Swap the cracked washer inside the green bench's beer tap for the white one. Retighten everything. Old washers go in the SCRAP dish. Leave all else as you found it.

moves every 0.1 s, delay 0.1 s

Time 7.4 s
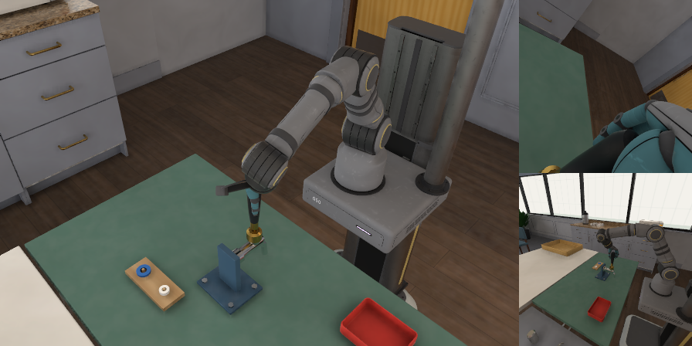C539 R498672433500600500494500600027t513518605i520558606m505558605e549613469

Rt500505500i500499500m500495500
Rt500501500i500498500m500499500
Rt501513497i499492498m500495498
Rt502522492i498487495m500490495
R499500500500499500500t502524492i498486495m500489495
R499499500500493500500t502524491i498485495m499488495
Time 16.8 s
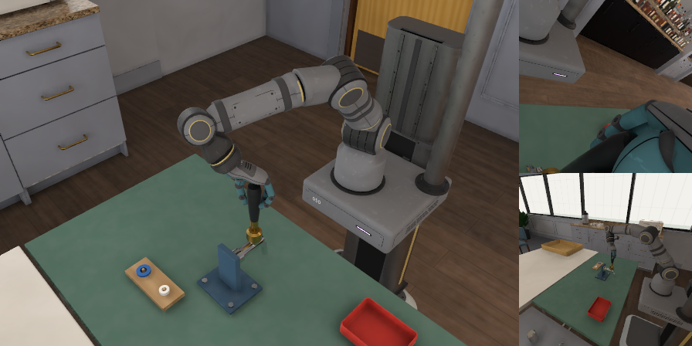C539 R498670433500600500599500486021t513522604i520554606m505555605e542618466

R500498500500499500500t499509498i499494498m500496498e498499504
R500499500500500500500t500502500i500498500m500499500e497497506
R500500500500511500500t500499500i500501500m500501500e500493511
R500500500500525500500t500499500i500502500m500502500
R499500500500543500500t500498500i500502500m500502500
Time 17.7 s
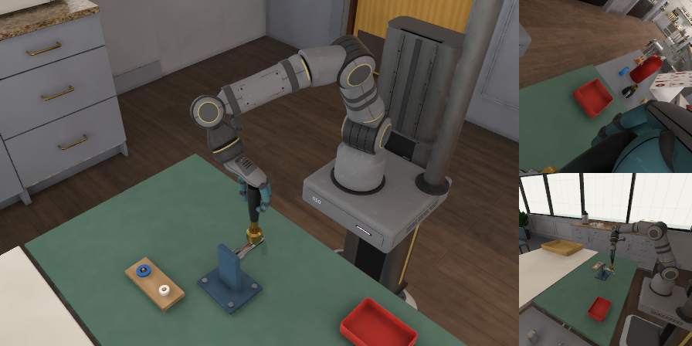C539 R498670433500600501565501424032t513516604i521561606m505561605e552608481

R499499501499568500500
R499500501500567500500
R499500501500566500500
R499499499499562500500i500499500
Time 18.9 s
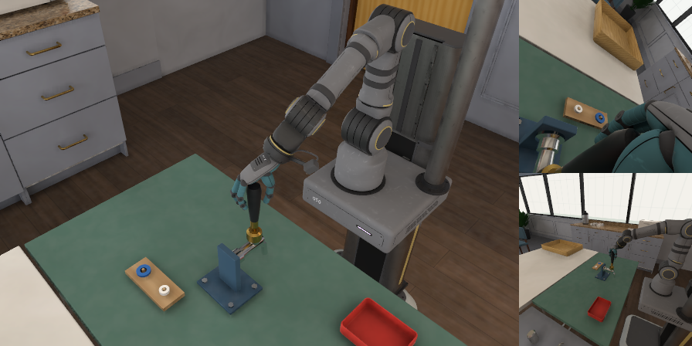C539 R499671433501600501401502486035t513515604i520563605m505563605e571603498

R498499500500569501500
R499500500500569501500t500502500i500498500m500498500
R500500500500568500500t500505500i500496500m500495500
R500501501501567500500i500496500m500495500e465521458
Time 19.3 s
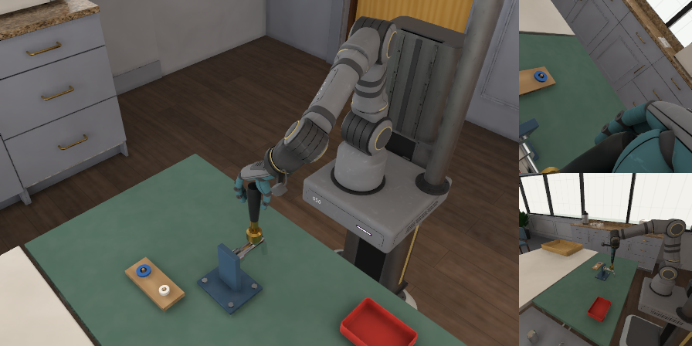C539 R498670433500600499429501571034t513516604i520562605m505562605e555607482

R500501501501558500500t500505500i500496500m500495500
R500500500501545500500t500504500i500496500m500495500
R500499501501527500500t500504500i500496500m500495500
R500500501500511500500t500499500i500496500m500499500
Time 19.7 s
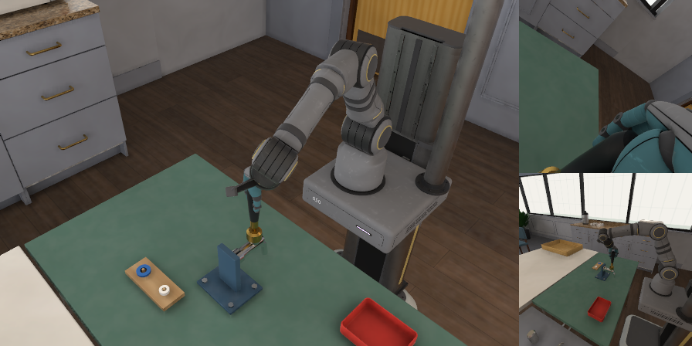C539 R498670433500600500488500599024t512520605i520557605m505557606e547613472

R499500501500493500500t501503499i500499500m500498499
R499500501500478500500t501510498i499497499m500496498
R499499500500460500500t502517495i499495498m500493497
R499499500500445500500t502518495i499494498m500493497
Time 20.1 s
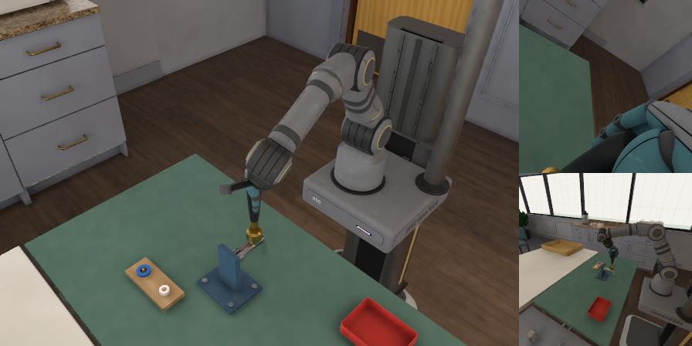C539 R498670433500600500478500598022t513521604i520556605m505555605e550611474

R499499500500436500500i499493498m500492497
R499498501500433500500
R499498500500432500500
R499499500500432500500t501516495
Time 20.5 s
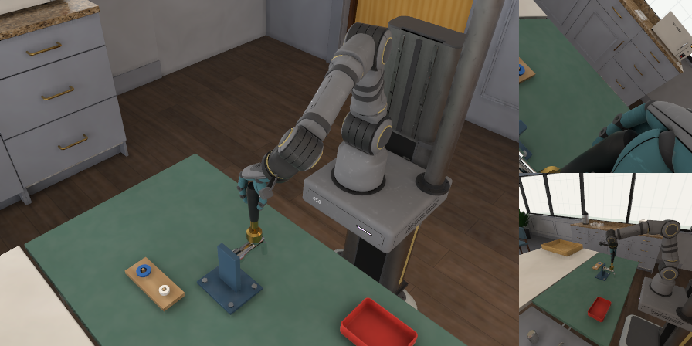C539 R498670433501600500423501564021t513522604i520556605m506555605e559605484

R499499500500432500500
R499499500499433500500
R499498499499436501500
R499498499499441501500
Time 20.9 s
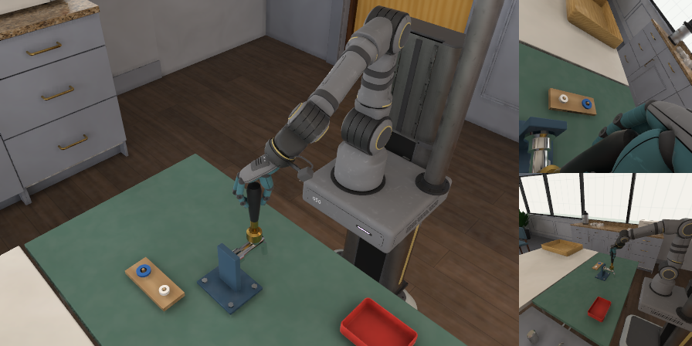C539 R498670434502600501401502488021t513523604i520556605m506555605e571603498

R499498499499444501500
R499499499499445500500
R499499500500445500500
R500499500500441500500
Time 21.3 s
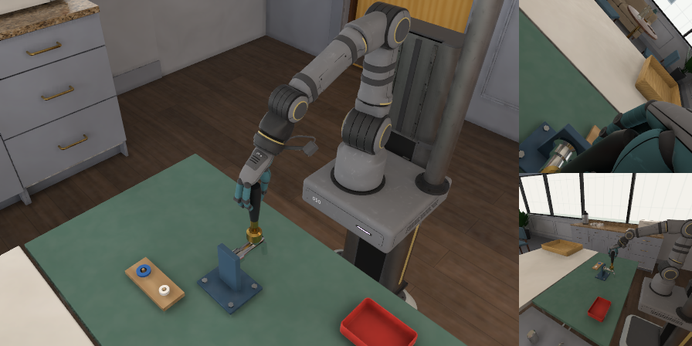C539 R498670433501600501438501422021t513523604i520557605m506556605e568603504

R500499499499436501500
R500498499498432501500
R500498499498431501500t500514496i499491498
R500498499499431500500
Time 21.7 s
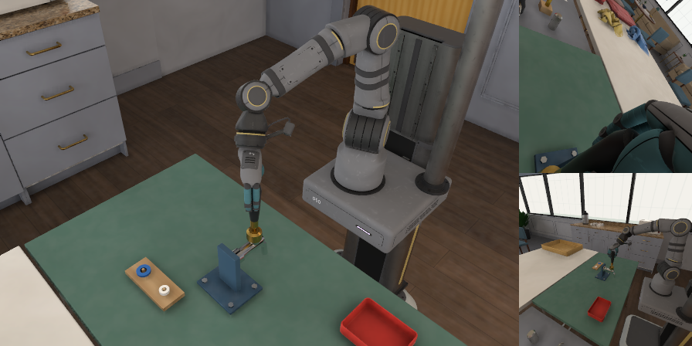C539 R498670433501600501498501400021t513523604i520557605m506556605e562603495

R501498499499431500500
R501497500500431499500e464527451
R501497501500433499500
R501497501500442499500
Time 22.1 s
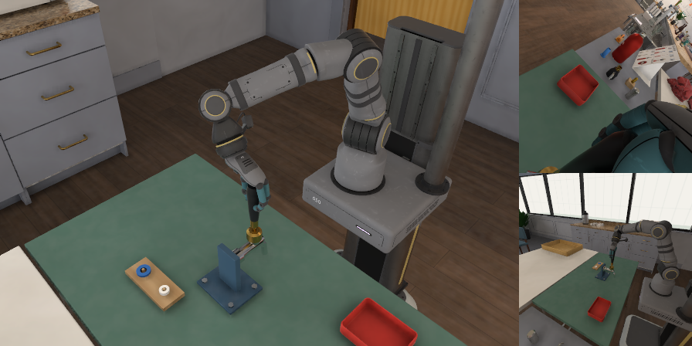C539 R498670433500600500572500431021t513522604i520556605m506555605e549610476

R501497501500455499500
R500496501500472500500
hold
R500497501500496500500
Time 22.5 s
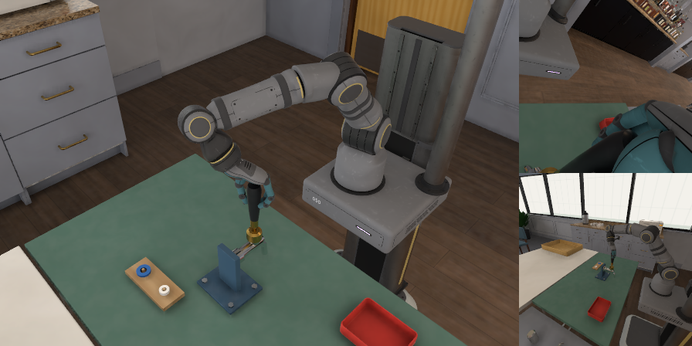C539 R498670433500600500599500484021t513522604i520556605m506555605e542617467

hold
hold
R500498501500500500500t500513497i499494499m499494498
R501500501500501500500t500505499i500498499m500498499
R501500501500511500500t500499500i500501500m500501500
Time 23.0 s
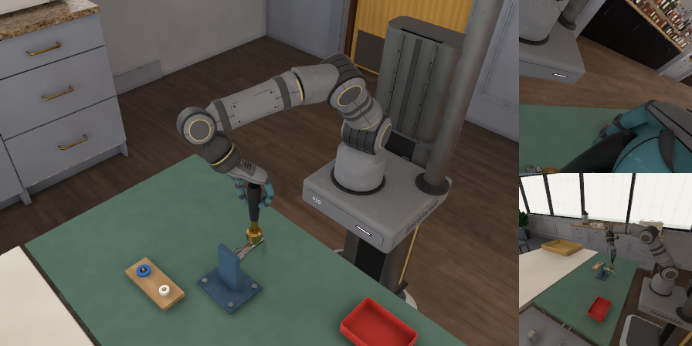C539 R498670433500600500599500486022t512522604i520556605m505555605e542617467

R500500501500524500500t500499500
R500499501500542500500t500499500i500502500m500502500
R500499501500556500500t501498500i500503500m500502500
R500499501500565500500t501495500i500506500m500506500
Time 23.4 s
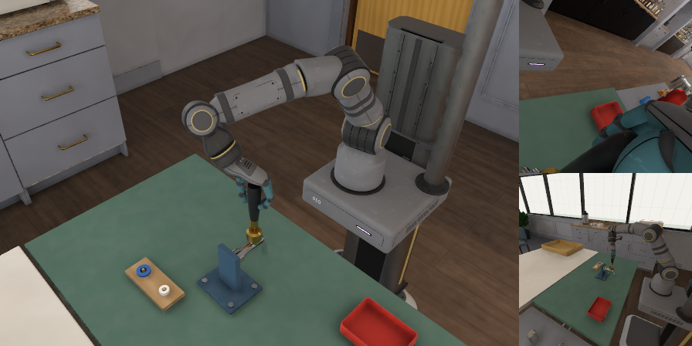C539 R498670433500600501584500446026t512519605i520558605m506558605e546612473

R499499500500567500500m500506500
R499499500499568500500t500497500
R499500500499568500500
R499500501500567500500
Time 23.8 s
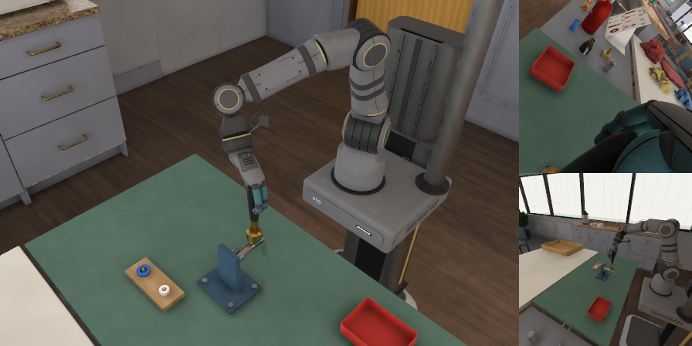C539 R498670433500600501529501404035t513516605i520563605m506563605e556606484

R499500501500566500500
R499499500499562500500
R498497499498558501500
R498497498499556501500
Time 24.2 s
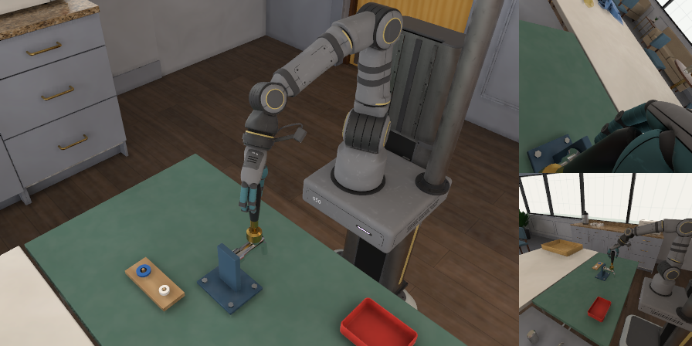C539 R498670434501600501454502411035t513515605i520563605m506564605e566603503

R499498498499555501500
R499499499500556501500
R499500499500559501500
R498500499500564501500
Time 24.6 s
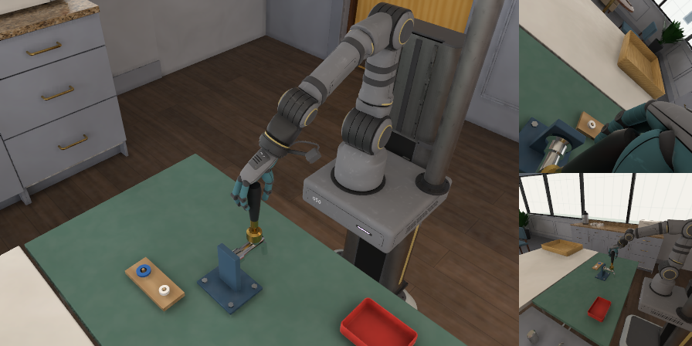C539 R499670434501600501406502467035t513515605i520563605m506564605e572603501

R498500499500567501500
R498499500500568501500
R498499500500569501500
R499500500500569501500t500503500i500498500m500497500
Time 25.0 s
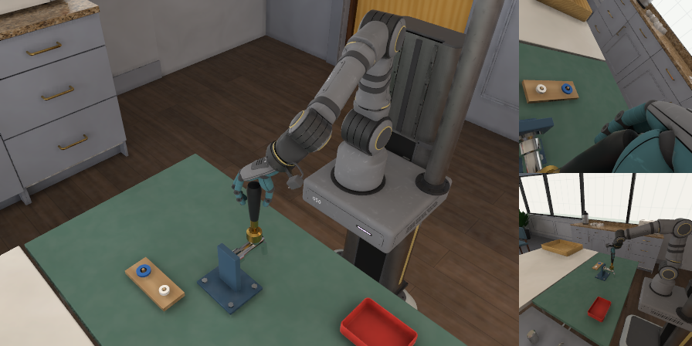C539 R498670433501600500407501536035t513515605i520563605m506564605e566603492

R500500500500569501500t500506500i500495500m500495500
R500500501501567500500t500506500m500495500
R500500501501557500500t500505500i500495500m500495500
R500500501501545500500t500505500i500495500m500495500
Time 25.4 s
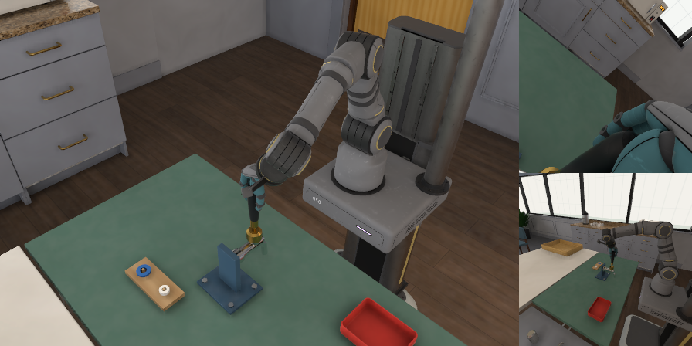C539 R498670433500600499463501593026t513520605i520559605m506559605e552609478

R500500501501527500500t500499500i500495500m500495500
R499500501500511500500i500499500m500494500
R499500501500493500500t501506499i500498500m500498499
R500500500500478500500t502514497i499496499m499496498
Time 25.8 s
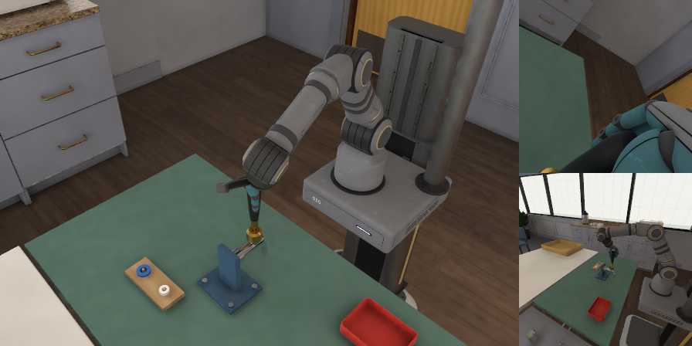C539 R498670434500600500490500600023t512519605i520556606m506555606e546613472

R500500500500460500500t502515496i499495498
R499499500500445500500t501513497
R499499501500436500500t500513497i499493498m500494498
R499499501500433500500
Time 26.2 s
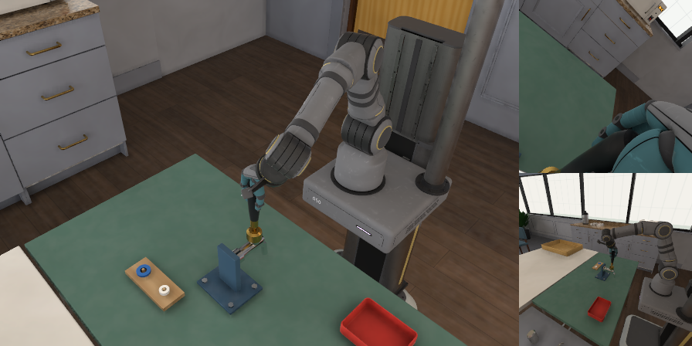C539 R498670433500600500446500584021t513522604i520556605m505555605e552609477

R499499501500432500500t500515496i499492498m500493497
R499499500500432500500t501517495i499492498
R500499500500432500500t501518495i499491498m500493497
R500499500499433500500
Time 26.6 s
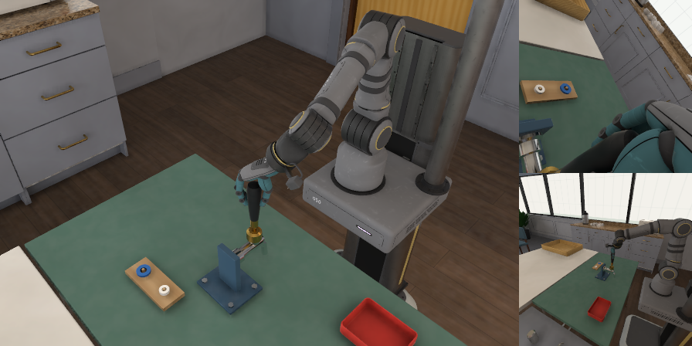C539 R498670433501600500402501518020t513522605i520556605m505555605e565603492

R499498500499436501500t500517495m500492497
R499498500499441501500t500516495
R499498500499444501500
R499499500499446500500
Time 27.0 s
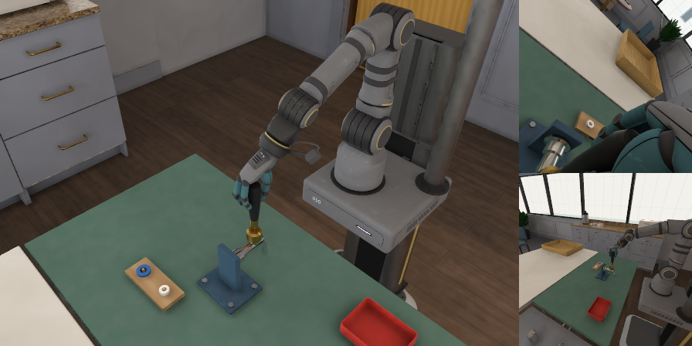C539 R498670434500600501416501446020t513523604i520557606m505556605e573603502

R499499500499445499500
R499499500500442499500
R499499499499437500500
R500498499499433500500
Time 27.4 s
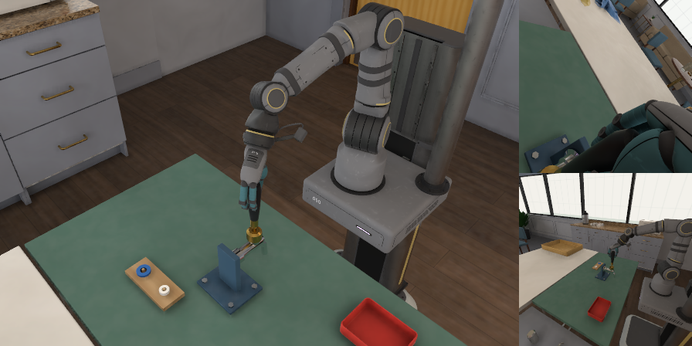C539 R498670434501600502468502405020t512524604i520557606m505556605e567603503

R500498499498431500500
R500498499499431499500
R500498499499431499500
R500498499500431499500e463527450
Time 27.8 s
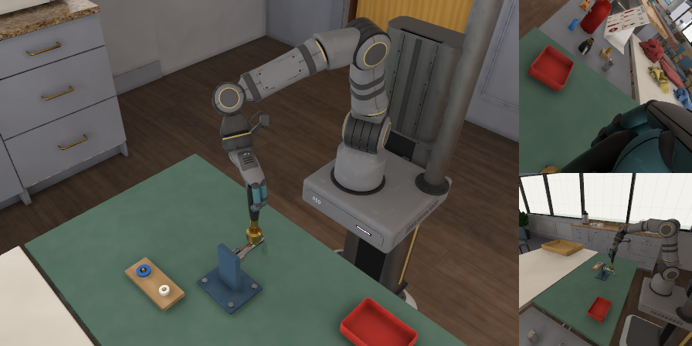C539 R498670433500600501547501412020t512523604i520556606m505556605e556606485

R501497500499433499500
R501497500500442499500
R501496500500455499500
R501496500500472500500
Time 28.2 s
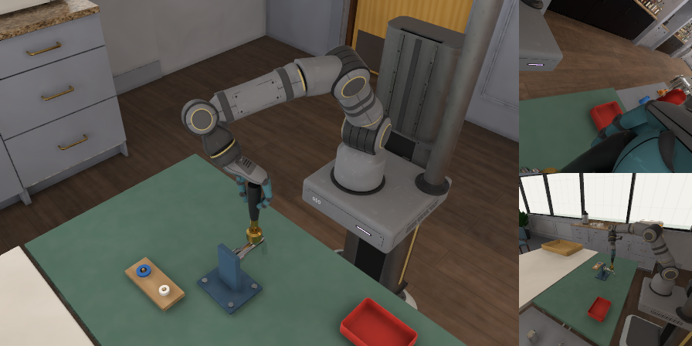C539 R498669433500600500595500469020t512523604i520556606m505555605e544615470

R501497501
hold
hold
hold
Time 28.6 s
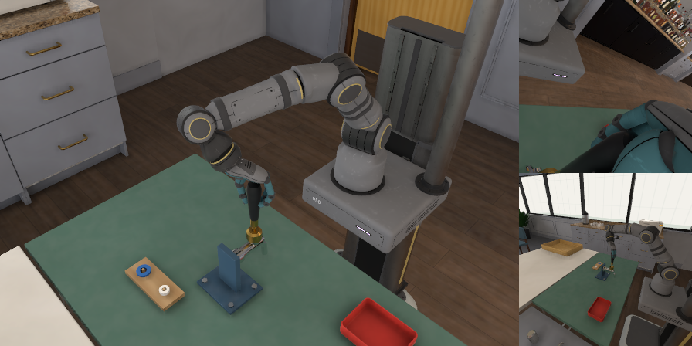C539 R498669433500600500599500486020t512522605i520555606m505555605e542617468

R501498501500499500500t500509498i499495499m500496499
R501500501500500500500t500501500i500499500m500499500
R500500500500511500500t500499500i500501500m500501500
R500500500500525500500t500499500i500502500m500502500
R500500501500543500500t500499500i500503500m500503500
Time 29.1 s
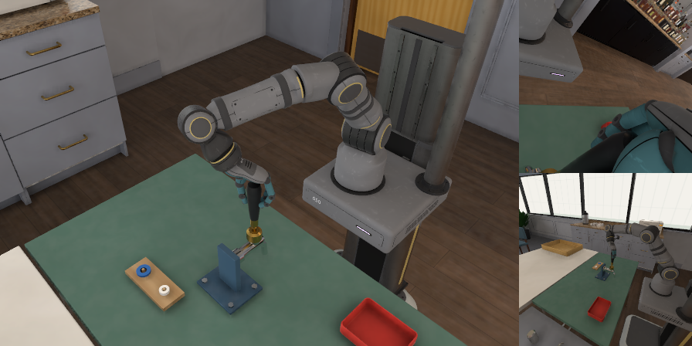C539 R498669433500600500597500475024t511520605i520556606m505556606e543616469

R500499501500556500500t501498500i500503500m500503500e526478525
R499499501500564500500t501494500i500507500m500506500
R499499500499567500500
R499499501499568500500t501497500i500504500
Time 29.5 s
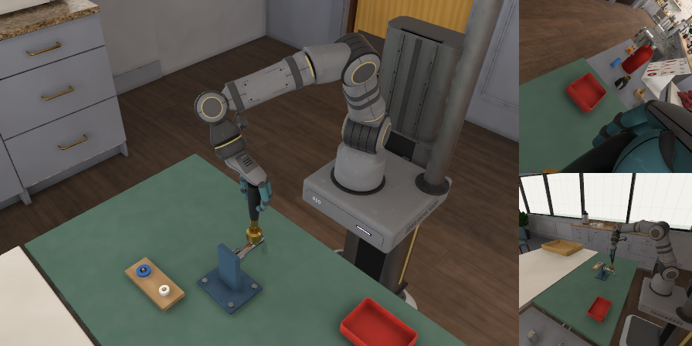C539 R498669433500600501565501424032t512517605i520561606m505561606e549610476

R499499501499568500500
R499500501500567499500
R499500500500566500500
R499499499500562500500
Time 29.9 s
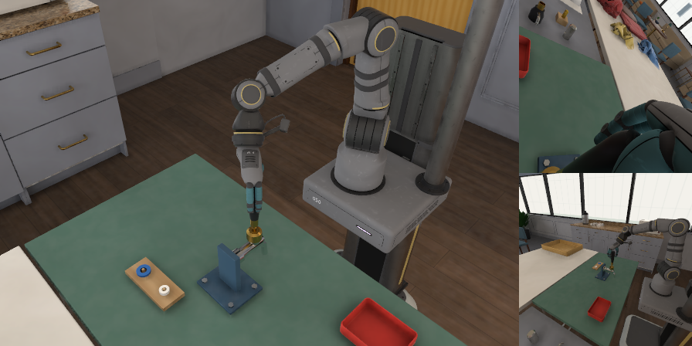C539 R498670434501600502489502401036t513515605i520564606m505563606e562604495

R498497498499558502500
R498497498498556502500
R498498499499555501500
R499499499499556500500
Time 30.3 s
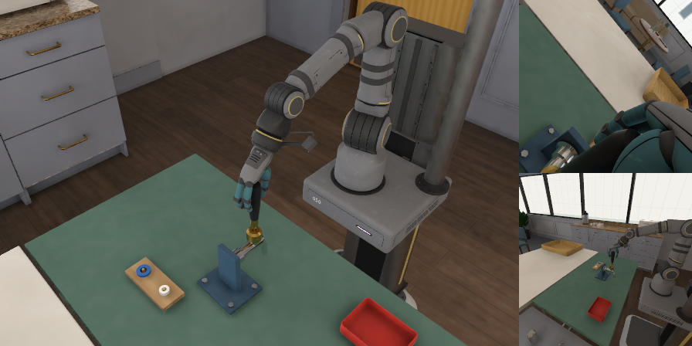C539 R498669434501600501422501437036t513515605i520564606m505563606e571604505

R499500499500559500500
R498500499500564501500
R498499500500567501500
R498499500500568501500
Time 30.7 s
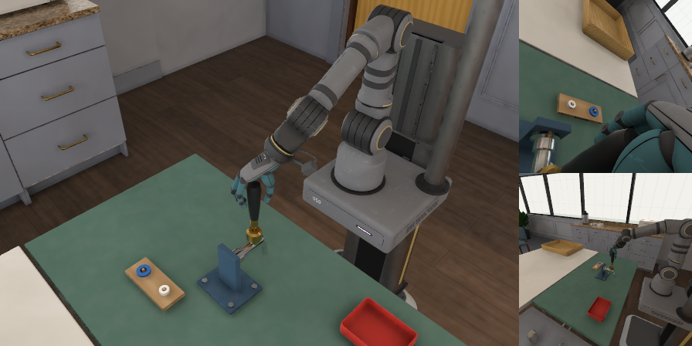C539 R498669433502600501400501506036t513515605i520564606m505563606e569603496

R499499500500569501500
R499500500500569501500t500505500i500496500m500497500
R500501500501569501500t500507500i500493500m500494500
R500501501501567500500t500507500
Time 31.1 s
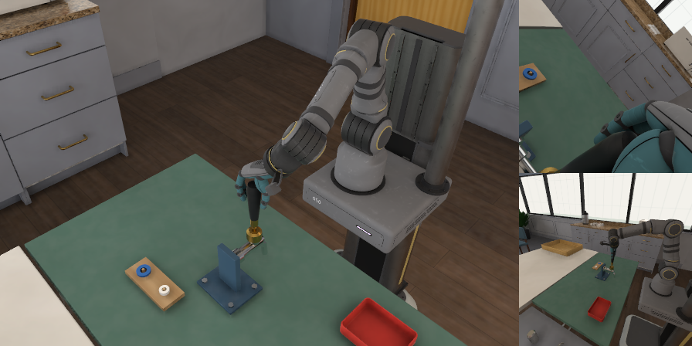C539 R498669433500600499429501571033t513517605i520562606m505562606e559605485

R500500501501557500500t500506500i500493500m500494500
R500500501501545500500t500503500i500493500m500494500
R500500501501527500500t500501499i500497499m500494499
R500500501500511500500t501504499i499496499m500498499
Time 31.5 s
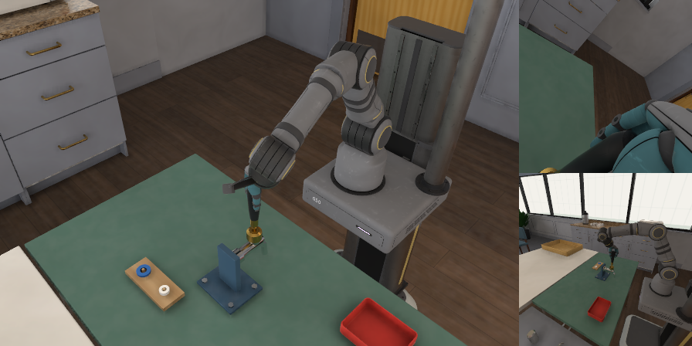C539 R498669433500600500491500600022t512520605i521555606m505555606e547613472

R500500500500493500500t502512497i499495498m500497498
R499499500500478500500t502518495i498492497m500494497
R499499500500460500500t502520494i498490497m500493497
R499499501500445500500t502518495
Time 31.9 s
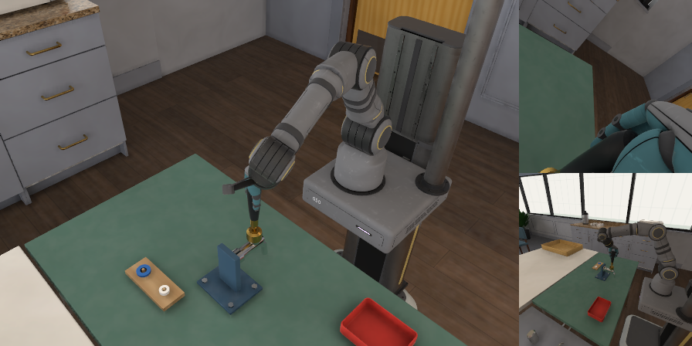C539 R498669433500600500471500596020t512522604i520555605m505555605e550611475

R499498501500436500500
R499498501500433500500
R500498500500432500500
R500499500500432500500
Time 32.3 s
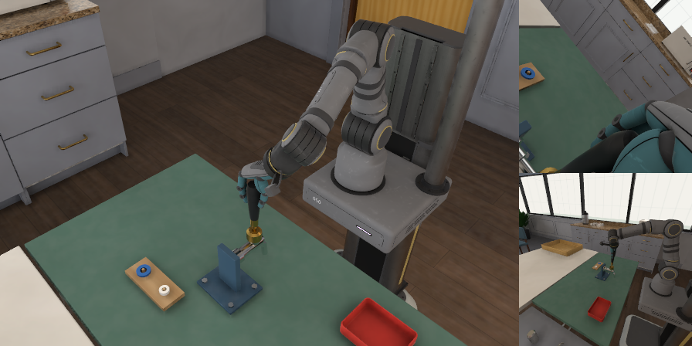C539 R498669433501600500417500556020t513522605i520555606m505554605e559605485

R500499500500432500500
R500499500499433500500
R500498500499437500500
R499498500499441501500
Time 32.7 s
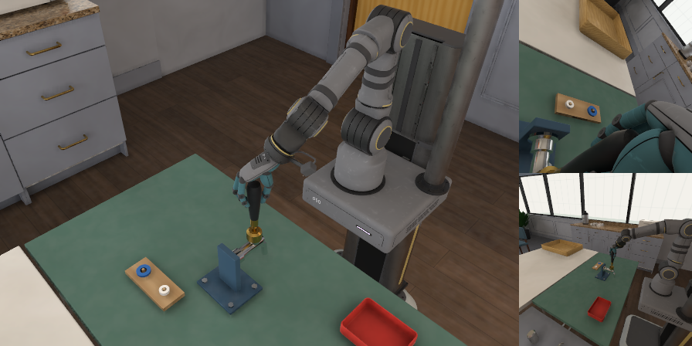C539 R498669434501600501402501478020t513523604i520556606m505555605e571603499

R499498500499444501500t500516495i498488497m500492497
R499499500499445500500
R499499500500445499500
R500499500500442499500
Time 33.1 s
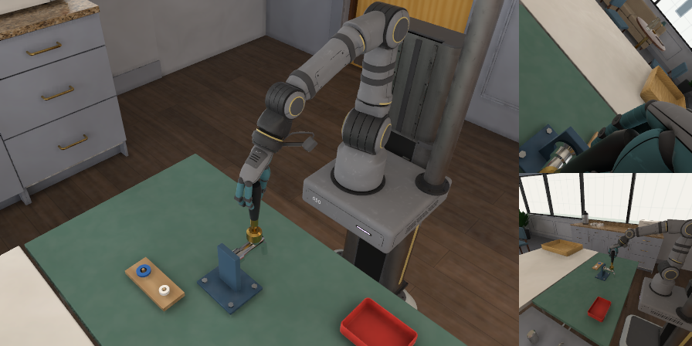C539 R498669434500600501438501422020t513523604i520556606m505556605e571604505

R500499499499437500500
R500499499498433500500
R500498499498431500500
R500498499499431499500
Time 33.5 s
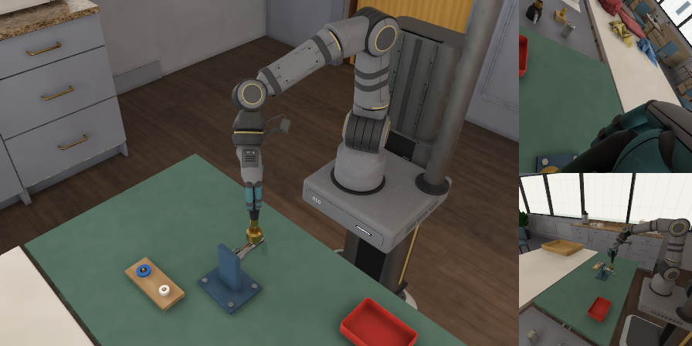C539 R498669433500600501508501400020t511523604i520556606m505556605e562603496

R500498499500431499500
R500497500500431499500
R501497500500433499500e467528459
R501497500499442499500
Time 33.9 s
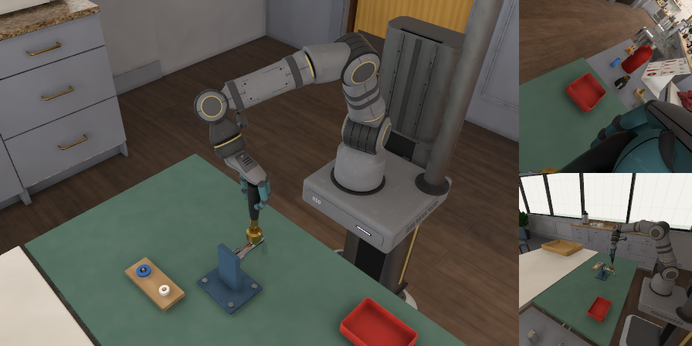C539 R498669433500600501579501438020t511522604i520555606m505555605e549610476

R501497501500455499500
R500496501500472500500
hold
hold
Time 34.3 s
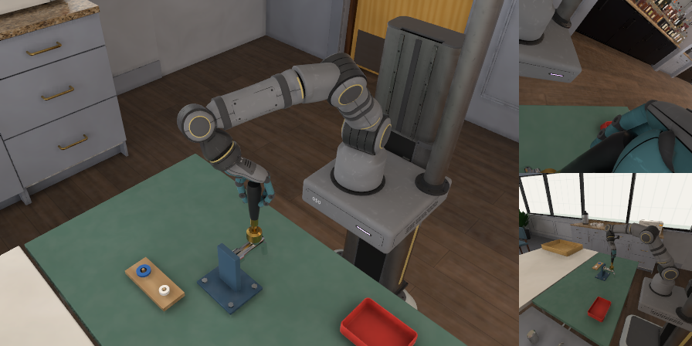C539 R498669433500600500599500484020t512522605i520555606m505555605e542617467

hold
hold
R500499501500499500500t501510498i499494499m500496499
R501500501500500500500t500501500i500499500m500499500
R500500501500511500500t500499500i500501500m500501500
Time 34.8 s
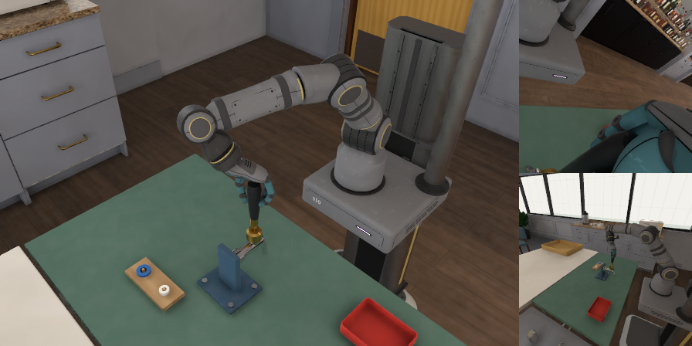C539 R498669433500600500599500487022t511521605i520555606m505555606e542617467

R500500501500525500500t500499500i500502500m500502500
R500500501499543500500t500499500i500503500m500503500
R500500500500556500500t500498500i500503500m500503500
R500499500500564500500t501493499i500508499m500507499
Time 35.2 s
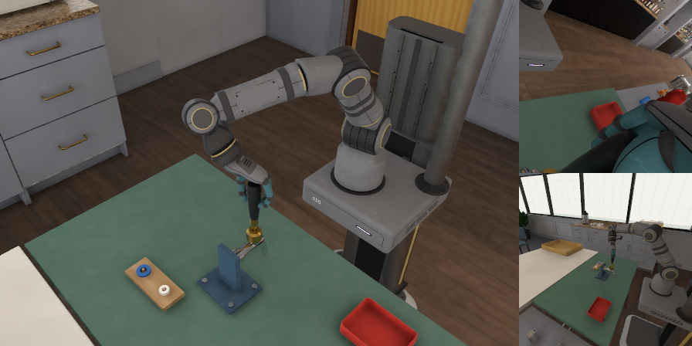C539 R498669433500600500589500454026t511520605i520558606m505558606e544615470

R499499500500567500500t501494499i500506499m500505499
R499499501499568500500t501497500m500504500
R499499501499568500500t501500500
R499500501500567499500
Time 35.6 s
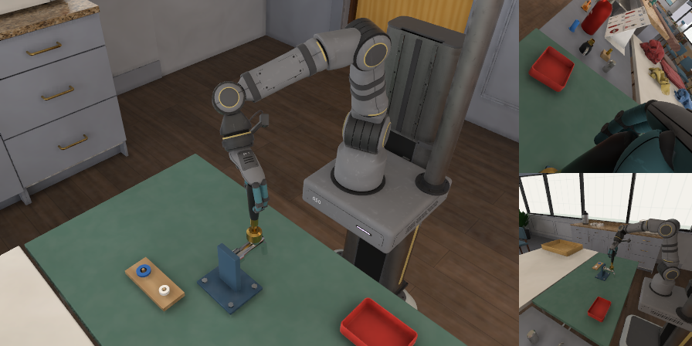C539 R498669433500600501529501404037t512514604i520564605m505563605e556606485

R499500500500566500500
R499499499499562500500i500499500
R498497498498558502500
R498497499499556501500
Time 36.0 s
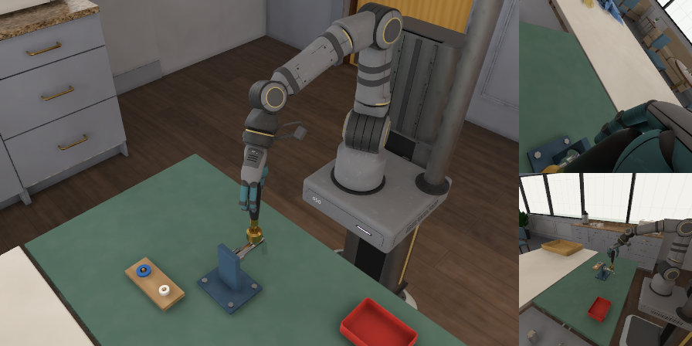C539 R498669434501600501446502416036t512515604i520563605m505564606e568604505

R498498499499555501500
R499499499500556501500
R499500499500559501500
R498500499500564501500
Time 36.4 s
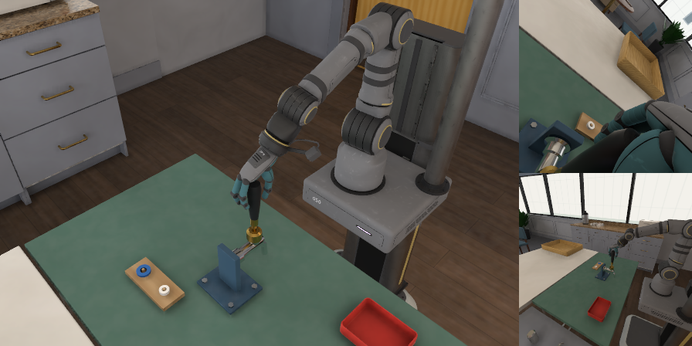C539 R499669434501600501409502459036t512515604i520563605m505564606e572603503

R498499500499567501500
R498499500499569501500
R499499500500569501500
R499500500501569500500t500502500i500497500m500497500
